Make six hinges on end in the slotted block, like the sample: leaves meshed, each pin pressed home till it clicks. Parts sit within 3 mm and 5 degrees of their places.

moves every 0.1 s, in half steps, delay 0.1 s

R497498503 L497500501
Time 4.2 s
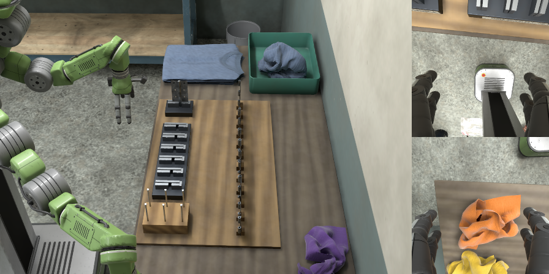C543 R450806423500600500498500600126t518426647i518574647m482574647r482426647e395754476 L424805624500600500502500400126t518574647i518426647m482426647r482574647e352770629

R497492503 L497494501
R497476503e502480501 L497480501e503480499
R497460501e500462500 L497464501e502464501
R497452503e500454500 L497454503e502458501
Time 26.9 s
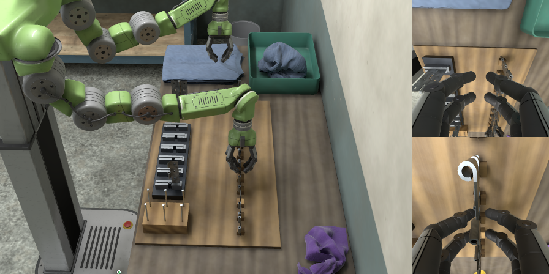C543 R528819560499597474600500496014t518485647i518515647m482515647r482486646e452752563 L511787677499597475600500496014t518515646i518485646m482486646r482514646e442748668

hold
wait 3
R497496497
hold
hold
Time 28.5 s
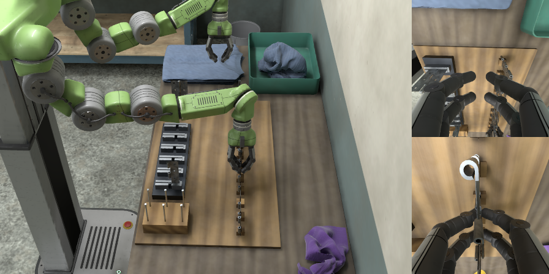C543 R527819560499597474600500497000t518493648i518508648m482507647r482493647e451753563 L511787677499597475600500496014t518515646i518485646m482486646r482514646e442748668

R496486499t500518490i500476486m500477486r500523486
R496460499i500477486m500478487r500522487
R496434499t500517491i500477487
R496414499
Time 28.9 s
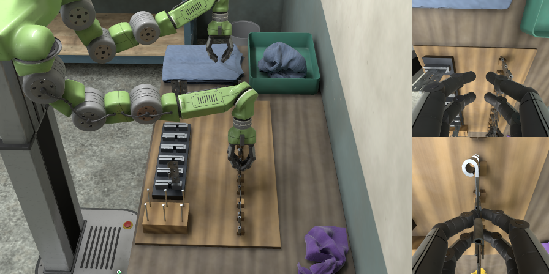C543 R527816560499597474600500497000t518495646i518507646m482505646r482495646e451751563 L511787677499597475600500496014t518515646i518485646m482486646r482514646e442748668

R488414498500490500500
R475430500501472503500
R460458502501458503500
R453482502501446503500
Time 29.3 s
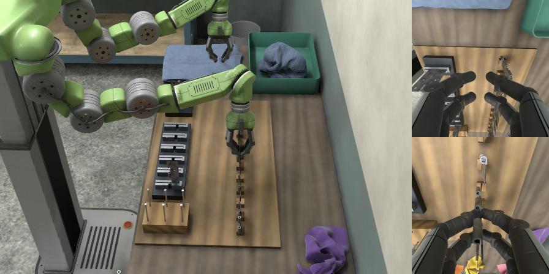C543 R525799560502597474600500506000t518495646i518507646m482505645r482495645e448746562 L511787677499597475600500496014t518515646i518485646m482486646r482514646e442748668

R449500503501442503500
R449506503503440503500
R449508503503440505500
R449508503501440504500
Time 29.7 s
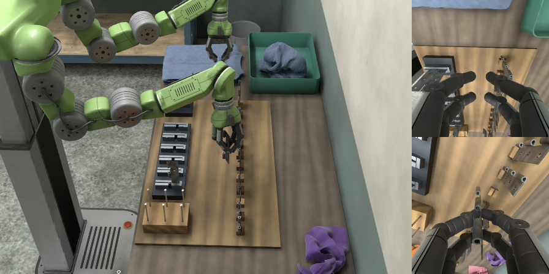C543 R515797561511597479589500546000t518495646i518507646m482505645r482495645e434755561 L511787677499597474600500496014t518515646i518485646m482486646r482514646e442748668

R449508503501438503500
R451508503503438503500
R451508503503440505500
R447508502501442504500
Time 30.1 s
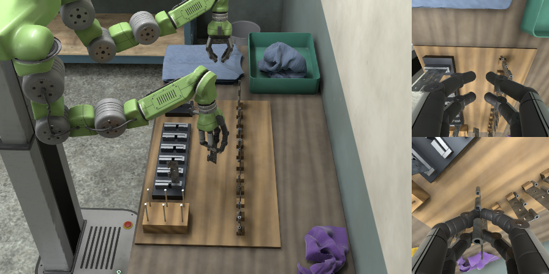C543 R504799563518598488554501584000t518495646i518507646m482505645r482495645e419764557 L511787677499597475600500496014t518515646i518485646m482486646r482514646e442748668

R441510502503442505500
R434512504504444506500
R428516502504454508500
R426520502503470511500
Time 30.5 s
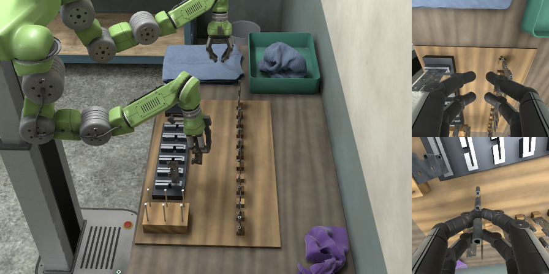C543 R491802564518598497515500599000t518495646i518507646m482505645r482495645e407769554 L511787677499597475600500496014t518515646i518485646m482486646r482514646e442748668

R434520502500484513500
R447516502501494511500
R464512501
R483506501
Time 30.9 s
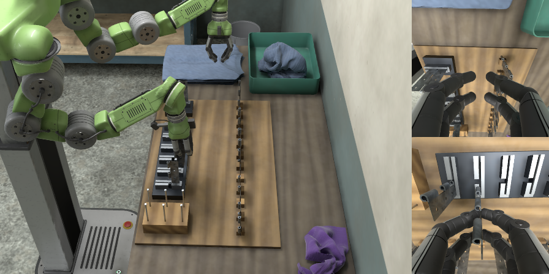C543 R478805565512599500504500600000t518495646i518507646m482505645r482495645e399769553 L511787677499597475600500496014t518515646i518485646m482486646r482514646e442748668

hold
R499498497499500502500
hold
hold
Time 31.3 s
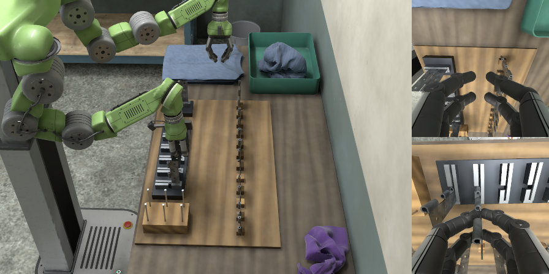C543 R477806565511599499504500600000t518495646i518507646m482505645r482495645e398769553 L511787677499597475600500496014t518515646i518485646m482486646r482514646e442748668

R497504497502500501500
R497510497504500501500
R497510497
R499508497
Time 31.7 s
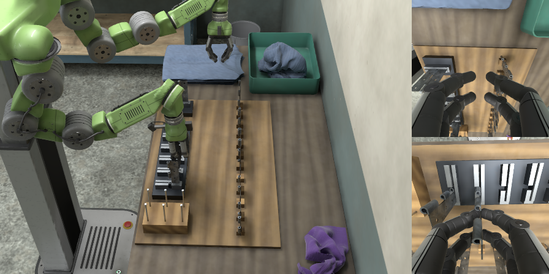C543 R477807564510600501504499600000t518495646i518507646m482505645r482495645e398770553 L511787677499597475600500496014t518515646i518485646m482486646r482514646e442748668

R503506497
R507504498
R503506499499500497500
R494510500499500491500
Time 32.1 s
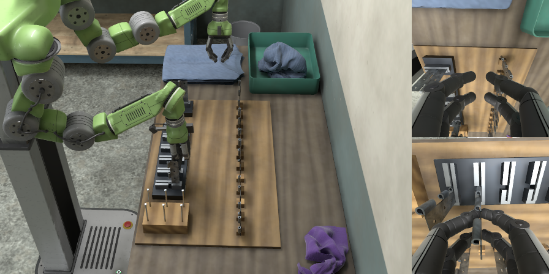C543 R478809564510600501504499600000t518495646i518507646m482505645r482495645e399771553 L511787677499597475600500496014t518515646i518485646m482486646r482514646e442748668

R485514500500500485500i500476486
R481514500501500484500
R481512500499500483500
R485510500499500485500
